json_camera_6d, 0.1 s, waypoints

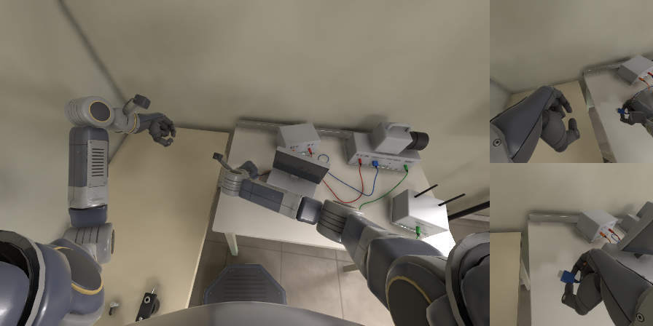R -16 46 810, -26 30 92, 72 -57 39, 8, tips 18 30 107, 18 62 109, 6 45 62, -10 43 56, -22 42 51. L -233 -75 624, 44 60 67, 0 74 -67, 4, tips 17 -33 106, 18 -61 108, 7 -43 74, -10 -40 66, -21 -39 59. Base. Head 0 56. Camera 778, 0 -56 -83
{"right": {"position": [-0.016, 0.046, 0.810], "rotation": [-0.643, -0.763, 0.070, 0.721, -0.572, 0.391], "gripper": 0.008, "thumb": [0.018, 0.030, 0.107], "index": [0.018, 0.062, 0.109], "middle": [0.006, 0.045, 0.062], "ring": [-0.010, 0.043, 0.056], "little": [-0.022, 0.042, 0.051]}, "left": {"position": [-0.233, -0.075, 0.624], "rotation": [0.898, -0.295, -0.326, 0.001, 0.743, -0.669], "gripper": 0.004, "thumb": [0.017, -0.033, 0.106], "index": [0.018, -0.061, 0.108], "middle": [0.007, -0.043, 0.074], "ring": [-0.010, -0.040, 0.066], "little": [-0.021, -0.039, 0.059]}, "base": [0.000, 0.000, 0.000], "head": [0.002, 0.978]}

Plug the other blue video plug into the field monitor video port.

{"right": {"position": [0.000, 0.097, 0.754], "rotation": [-0.462, -0.869, 0.176, 0.867, -0.401, 0.295], "gripper": 0.000, "thumb": [0.019, 0.051, 0.095], "index": [0.023, 0.041, 0.095], "middle": [0.006, 0.044, 0.064], "ring": [-0.011, 0.043, 0.056], "little": [-0.021, 0.041, 0.052]}, "left": {"position": [-0.233, -0.075, 0.625], "rotation": [0.898, -0.295, -0.326, 0.001, 0.743, -0.669], "gripper": 0.004, "thumb": [0.018, -0.033, 0.106], "index": [0.018, -0.061, 0.107], "middle": [0.007, -0.043, 0.074], "ring": [-0.010, -0.040, 0.066], "little": [-0.021, -0.040, 0.059]}, "base": [0.000, 0.000, 0.000], "head": [-0.007, 0.972]}
